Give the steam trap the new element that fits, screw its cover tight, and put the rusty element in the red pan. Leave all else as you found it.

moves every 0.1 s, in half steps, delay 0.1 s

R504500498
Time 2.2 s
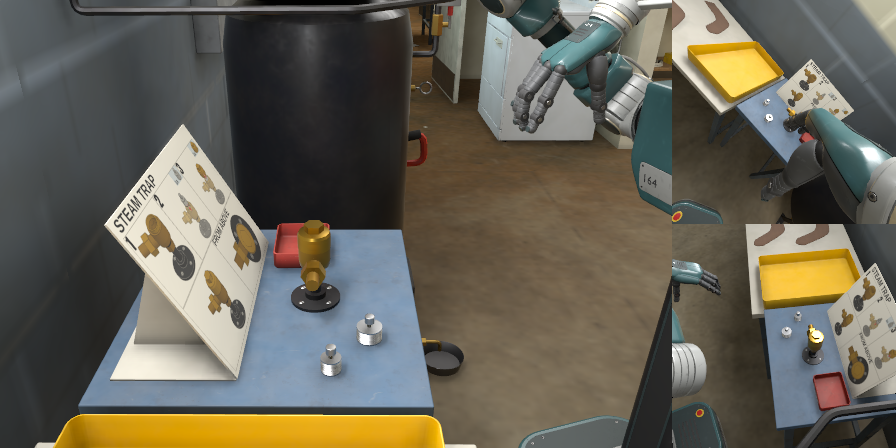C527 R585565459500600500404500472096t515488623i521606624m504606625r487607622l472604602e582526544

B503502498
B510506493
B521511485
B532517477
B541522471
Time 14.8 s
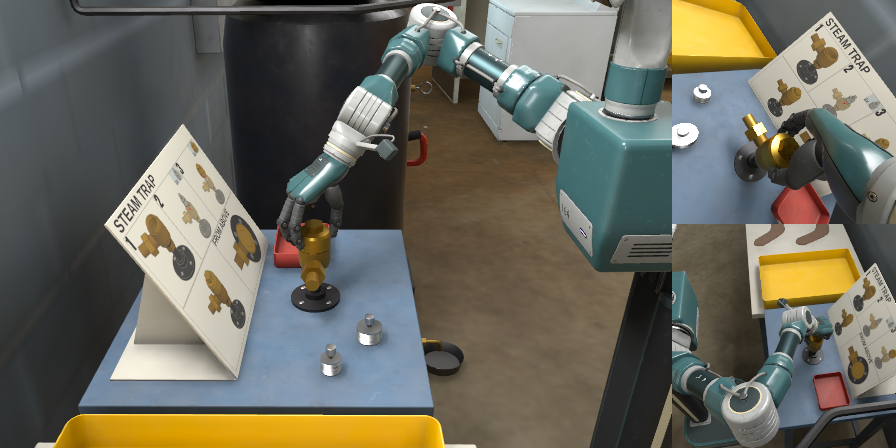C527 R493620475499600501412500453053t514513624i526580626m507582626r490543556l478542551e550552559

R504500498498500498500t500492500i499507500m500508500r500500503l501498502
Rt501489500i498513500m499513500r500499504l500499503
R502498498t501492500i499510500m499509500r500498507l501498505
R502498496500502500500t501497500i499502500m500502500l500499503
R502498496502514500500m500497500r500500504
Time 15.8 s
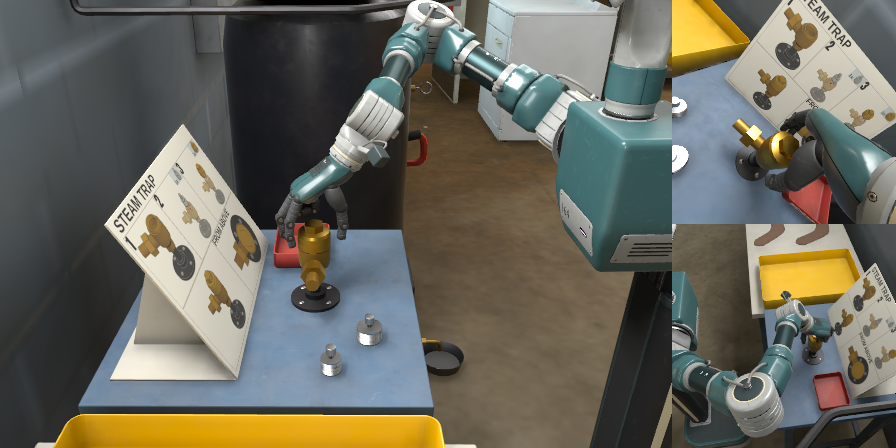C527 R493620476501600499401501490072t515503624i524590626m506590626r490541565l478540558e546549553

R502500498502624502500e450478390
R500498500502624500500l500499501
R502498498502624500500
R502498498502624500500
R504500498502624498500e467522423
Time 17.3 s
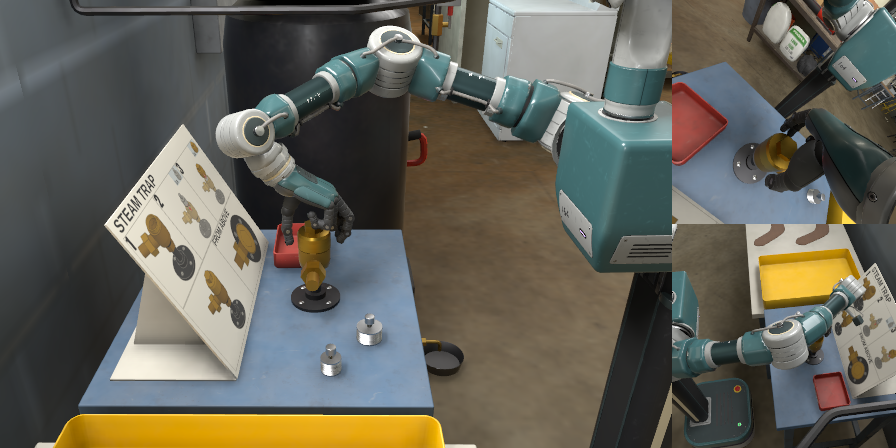C527 R493621475500600500600500507072t515503624i524590626m506590626r490541566l478539560e528557520

R502500500500622502500t500502500m500498500
R502500500498620502500t500505500i500497500m500495500e546476592
R502498500498612502500
R504498498498588502500t500504500i500497500m500495500
R504498498498560502500t500504500i500497500m500495500e531500552
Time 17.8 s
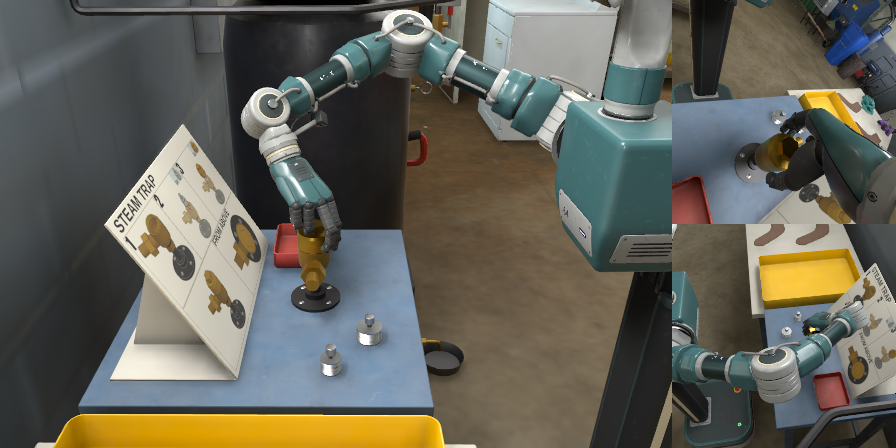C527 R492620476500600501557500418065t515507624i524588626m506586626r490541566l478539560e537552541

R502500498498532502500t500504500i500497500m500495500
R502500498t500504500i500497500m500495500
Rt500504500i500497500m500499500
Rt500504500i500496500
Rt500499500i500496500
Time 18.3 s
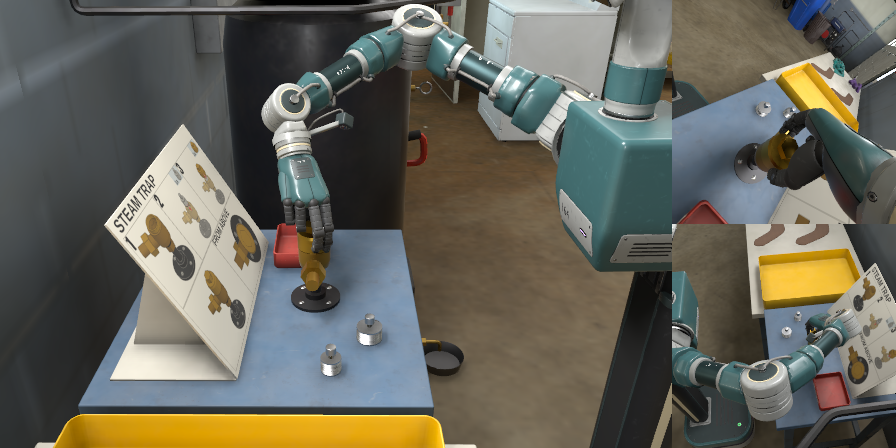C527 R493620475500600500532500405056t515511624i524583626m506581626r490541566l478539560e541551547

Ri500496500
Ri500495500
R502500498502494500500t500506500i500497500m500496499
R502500498502480500500t501523497i499490498m500489497r500500497l501501498
R502500498500456500500t503538490i498482496m499482494
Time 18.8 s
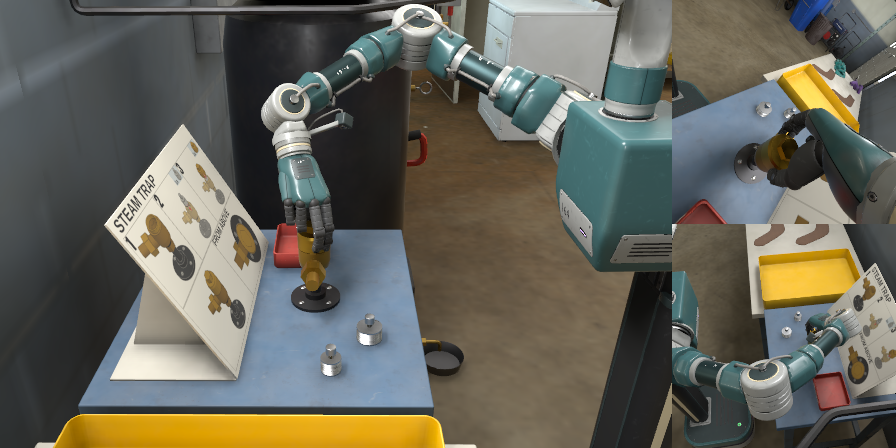C527 R493620475500600500534500406053t515512625i524579626m506580625r490541566l478539560e541551547

R502498498500426500500t503542487i498479495m499480494r500500497l501501497
R502498498500404500500t503543487i498477495m500478494r500500497
R502498496500392500500r500500497l501500498
R504498496500388500500t502542486r500500497l500500498
R504498496500386500500r500500497l500500498
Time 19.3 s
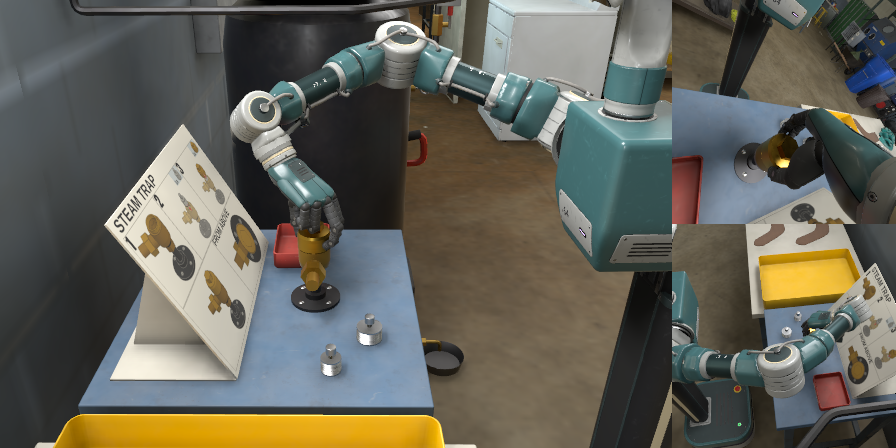C527 R492620476500600499588500452049t516514625i524578625m506579625r490541562l479540556e532557535

R504498496502386500500e475504416
R504498496502386500500r500501497l500501498
R504498496502386500500
R504498496500386500500
R504498496502386500500r500501498l500501498e502480474
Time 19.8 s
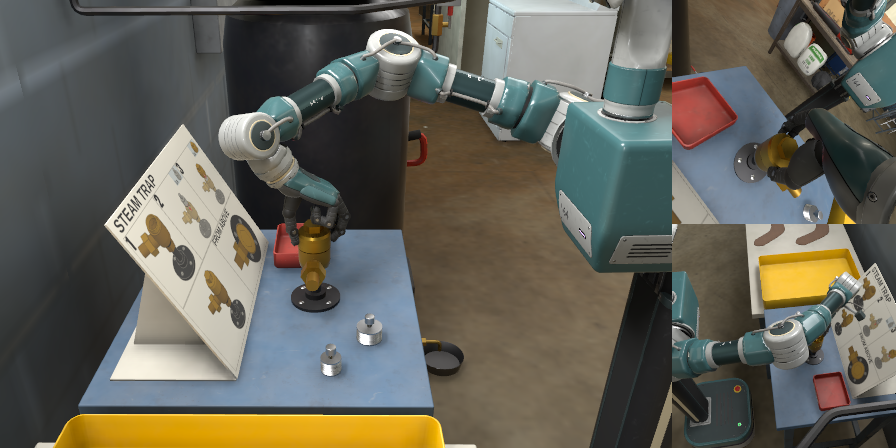C527 R492620476500600499589501545049t516514625i525578625m506579625r490541558l478541553e527558517

R506498496502384500500
R506498496502384500500
R506498496500386500500e517460515
R504498496500386500500e526446518
R506498497500386500500
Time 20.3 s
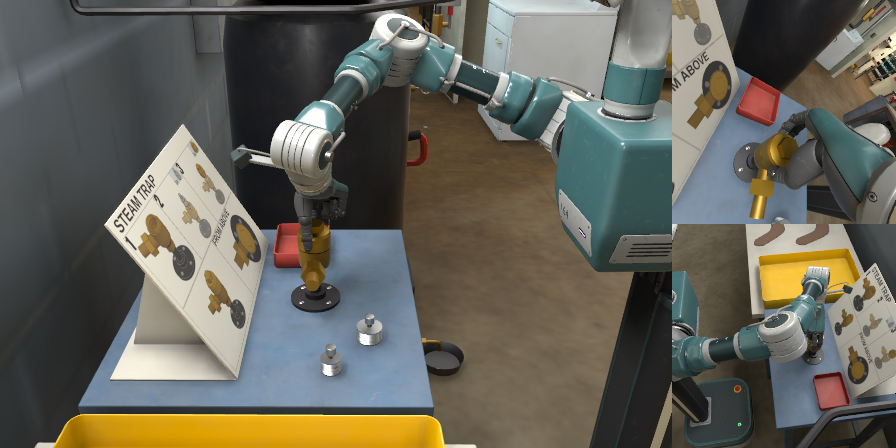C527 R492620475500600499513501599049t517515624i525578625m506579625r490542556l478542551e529551516

R506498497500384500500e529466552
R506498497500384500500t500542486r500501500e526488572
R506498497500384500500
R506500497500386500500
R506500497498386500500
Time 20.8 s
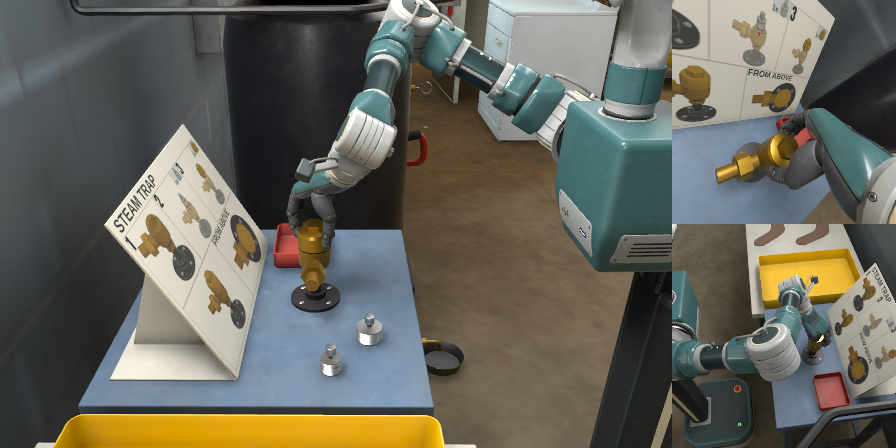C527 R492620475500600500425500566049t517515624i525579626m506579625r490543556l478542551e536544530

R506500497498384500500
R508500497498386498500
R508500497498390500500e550532586
R506500497498406500500t499524495i498487498m500487497
R506498499498430500500t500502500i500499500m500498500
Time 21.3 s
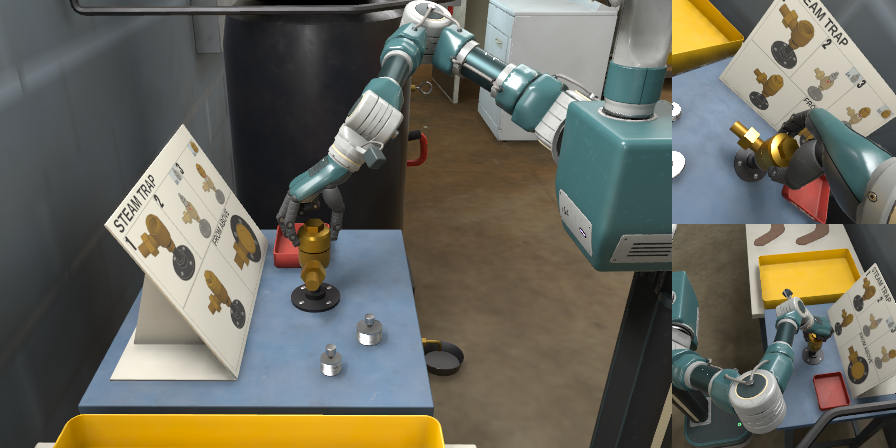C527 R492620475500600501401500486049t515515624i525579625m506580625r490543556l478542551e546550553

R506498499498456500500t500499500i500501500m500501500
Rt500498500i500501500
R504500498t500498500i500501500m500501500
Rt500498500i500501500m500501500
Rt500492500i499506500m500507500r500498502l500499501
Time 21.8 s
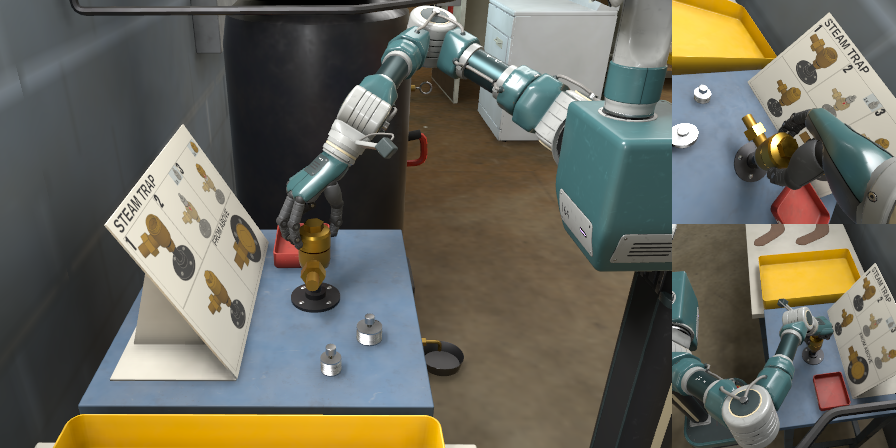C527 R492620476500600500412500453055t516512625i525582626m506583626r490543556l478542551e550553560

Rt500490499i499511499m500513499r500499504l501498505
Rt499493500i499508500m500509500r500499503l500499504
Ri500502500m500502500r500499506l500499502
R504500498500506500500m500497500l501498503
R504500498500520500500i500498500m500497500r500499505
